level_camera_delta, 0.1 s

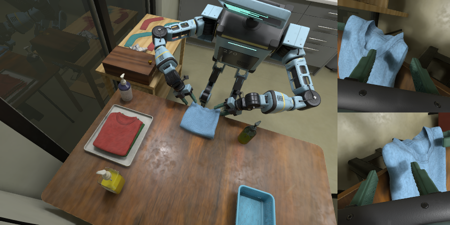R 172 836 664, 60 77 -22, 73 -64 -26, 58. L 347 846 605, -61 77 21, 72 64 -26, 60. Base. Camera 871, 3 82 57, 100 -4 0

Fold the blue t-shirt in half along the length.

R503515500499500496502 L498504499502500505500 B500500500
